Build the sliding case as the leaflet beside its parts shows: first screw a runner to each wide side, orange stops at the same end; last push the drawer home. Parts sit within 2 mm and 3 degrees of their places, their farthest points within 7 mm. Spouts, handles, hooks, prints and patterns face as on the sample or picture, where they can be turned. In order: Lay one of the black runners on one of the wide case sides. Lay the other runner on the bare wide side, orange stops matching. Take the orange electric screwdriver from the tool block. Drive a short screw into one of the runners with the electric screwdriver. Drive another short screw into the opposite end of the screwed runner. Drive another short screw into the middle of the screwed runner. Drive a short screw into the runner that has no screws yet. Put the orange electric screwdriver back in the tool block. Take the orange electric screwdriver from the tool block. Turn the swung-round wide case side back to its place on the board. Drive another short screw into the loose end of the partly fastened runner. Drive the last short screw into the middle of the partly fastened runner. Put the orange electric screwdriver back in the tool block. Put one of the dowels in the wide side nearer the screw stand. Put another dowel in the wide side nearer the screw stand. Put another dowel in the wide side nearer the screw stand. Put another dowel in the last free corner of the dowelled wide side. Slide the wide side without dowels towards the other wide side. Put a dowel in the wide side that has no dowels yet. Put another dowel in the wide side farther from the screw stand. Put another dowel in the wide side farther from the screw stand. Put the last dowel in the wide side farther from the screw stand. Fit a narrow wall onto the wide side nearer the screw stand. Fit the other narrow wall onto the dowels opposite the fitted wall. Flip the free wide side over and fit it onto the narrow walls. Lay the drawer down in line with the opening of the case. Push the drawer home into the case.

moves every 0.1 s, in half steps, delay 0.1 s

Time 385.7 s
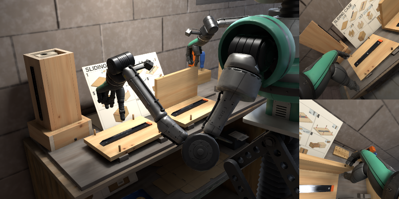C523 R553598599500600502462498593027t515525625i524567626m506568625r490540566l479539559e647548591 L468606474501600501550500413096t515512623i524395624m507394626r490460566l479461559e530606410

R580500558500538500500e551498493
R581500556500540500500e549496492
R581498556501540498500e548498491
R581502556501538498500e541502490
R580500558500538500500
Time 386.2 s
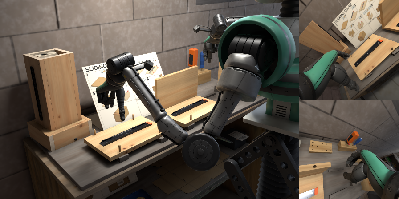C523 R574598614500600501497499600027t515525625i524567626m506568625r490540566l479539559e661548589 L468606474501600501550500413096t515512623i524395624m507394626r490460566l479461559e530606410

R580500558500540500500
R580500558500540500500
R579500555500540500500
R579500555500540500500
R581500556500540500500
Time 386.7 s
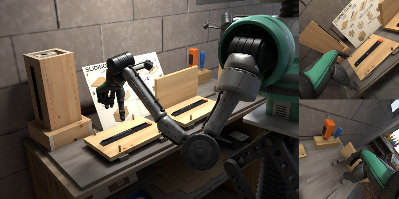C523 R596598629500600501532499595027t515525625i524567626m506568625r490540566l479539559e671549586 L468606474501600501550500413096t515512623i524395624m507394626r490460566l479461559e530606410

R580500558500538500500
R580498558500538500500
R578500557501538498500
R576508554501538498500
R570518548500534500500
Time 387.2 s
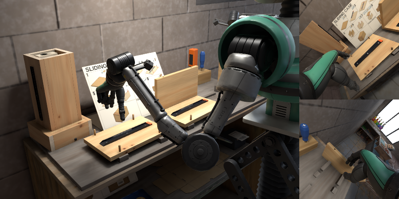C523 R617598644500600501563499578027t515525625i524567626m506568625r490540566l479539559e677550584 L468606474501600501550500413096t515512623i524395624m507394626r490460566l479461559e530606410

R549536535500524500500e499500502
R526552518500514500500
R508552506
R502542501
R500522500
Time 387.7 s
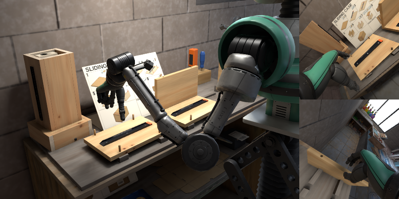C523 R628608652500600500577500564027t515525625i524567626m506568625r490540566l479539559e676551584 L468606474501600501550500413096t515512623i524395624m507394626r490460566l479461559e530607410

R500508500
hold
hold
R500520500
R500542500501500498500
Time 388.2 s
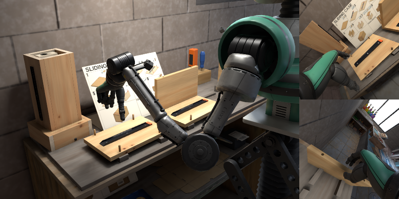C523 R628611652500600501577500564027t515525625i524567626m506568625r490540566l479539559e676551584 L468606474501600501550500413096t515512623i524395624m507394626r490460566l479461559e530607410

R500550500
R500540500
R500522500
hold
R501500498
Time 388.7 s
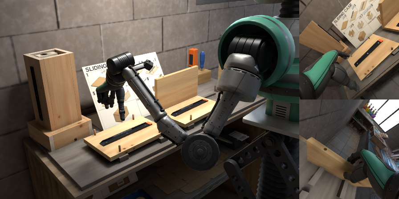C523 R628621652501600501577499564027t515525625i524567626m506568625r490540566l479539559e675554585 L468606474501600501550500413096t515512623i524395624m507394626r490460566l479461559e530607410

hold
Rt500504500i500495500m500497500
Rt500506500i500493500m500495500
Rt500506500i500493500m500495500
Rt500505500i500493500m500495500
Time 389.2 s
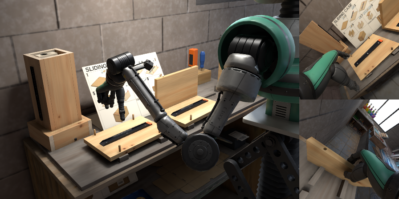C523 R628621652501600501577499564021t515528625i524563626m506565625r490540566l479539559e675554585 L468606474501600501550500413096t515512623i524395624m507394626r490460566l479461559e530607410

Rt500505500i500492499m500495500
Rt500501500i500498499m500495500
Rm500494500
Rt500507498i499495498m500499499
Rt501514496i498491498m500497498r500500499l500501499
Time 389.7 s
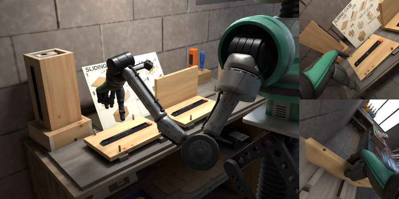C523 R628621652501600501577499564014t515530625i524559626m506559626r490540566l479539559e675554585 L468606474501600501550500413096t515512623i524395624m507394626r490460566l479461559e530607410

Rt502521494i498489497m500494496r500500497l500500498
Rt502522493i498488496m500492496l501500497
Rt502521493r500500497l501501497
Rr500500497
Rl500500498
Rr500500497l500500498
R500496500
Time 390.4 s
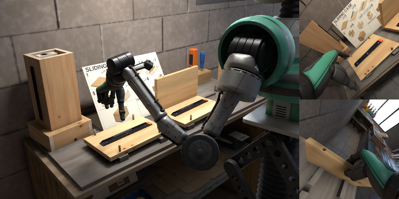C523 R628621652501600501577499564012t515532625i525558626m507559625r490540561l479539554e675554585 L468606474501600501550500413096t515512623i524395624m507394626r490460566l479461559e530607410

R500476500m499492496r500501497l500501498
R501452498
R497424494
R490408481r500501498l500501499
R475420453
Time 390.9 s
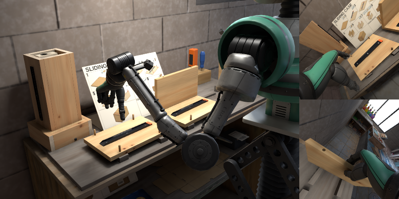C523 R628610651501600501577499564012t515532625i525558626m506559625r490541558l478540552e676552584 L468606474501600501550500413096t515512623i524395624m507394626r490460566l479461559e530607410

R460446425
R454474408r500502499l500501499e499488502
R449488403
R450496401
R448500400
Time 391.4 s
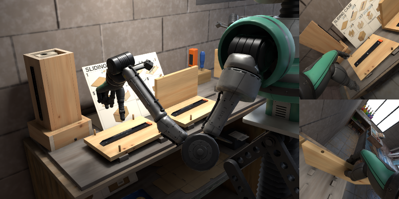C523 R617601631501600502577498564012t514532625i525558626m506560625r490543556l478542551e677549584 L468606474501600501550500413096t515512623i524395624m507394626r490460566l479461559e530607410

R448500400
R448500400t504520493i497488496e459478517
R448498400e452458518
R448496400e444452516 Le503496499
R448498400498498499500e438462515
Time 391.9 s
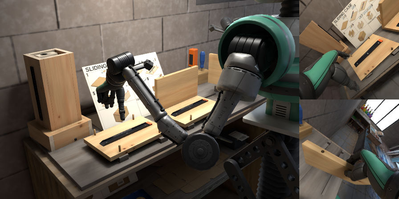C523 R604601605501600502577498564012t514532625i525558626m506559625r490543556l478542551e669546587 L468605474501600501550500413096t515512623i524395624m507394626r490460566l479461559e530606410

R449500403498494499500e430468513
R449498412498482499500e435464508
R450496424497472501500e436452500
R460498443497466501500e453454495
R469498461498464499500e468472497
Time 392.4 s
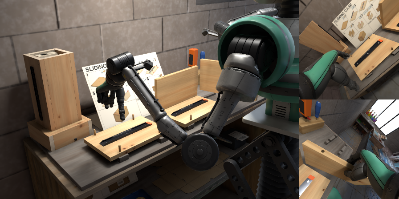C523 R590601583501600501566499575012t515532625i525558626m506559625r490543556l478542551e652536589 L468606474501600501550500413096t515512623i524395624m507394626r490460566l479461559e530606410

R472498472500462500500e480490499
R473498474499462502500e489490499
R473498474499462502500
R473494474500462500500
R474496473500462500500
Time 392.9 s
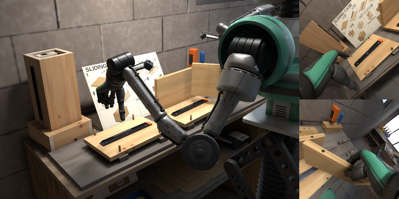C523 R583601576500600501537499593012t515532625i525558626m506559625r490543556l478542551e646531589 L468606474501600501550500413096t515512623i524395624m507394626r490460566l479461559e530607410

R474496473500462500500
R473498474499462502500
R475498475499462502500
R475498475500462500500t505520493e491490495
R474496473500462500500
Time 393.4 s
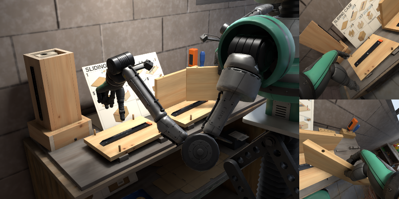C523 R576601569500600501503499600012t515532625i525558626m506559625r490543556l478542551e643530589 L468606474501600501550500413096t515512623i524395624m507394626r490460566l479461559e530606410

R473496474500462500500
R474496473497462501500
R473496474499462502500
R473496474499462502500
R473496474500462500500
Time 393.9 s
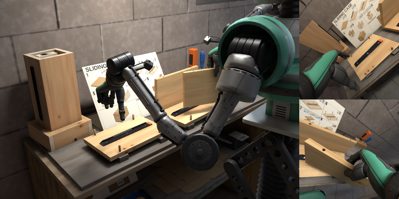C523 R569601563500600501472499596012t516532625i525558627m506559625r490543556l478542551e641529588 L468606474501600501550500413096t515512623i524395624m507394626r490460566l479461559e530607410

R476498474500464500500
R477498474500466500500
R478498477499466502500
R479498480499470502500
R483500484500476500500
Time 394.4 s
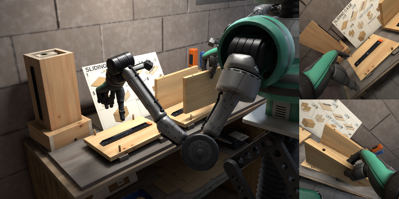C523 R562601556500600501443499582012t516532625i525558627m506559625r490543556l478542551e641530588 L468606474501600501550500413096t515512623i524395624m507394626r490460566l479461559e530607410

R488504489500484500500
R493508492500488500500
R497508496
hold
R500498500t503520494i496487495
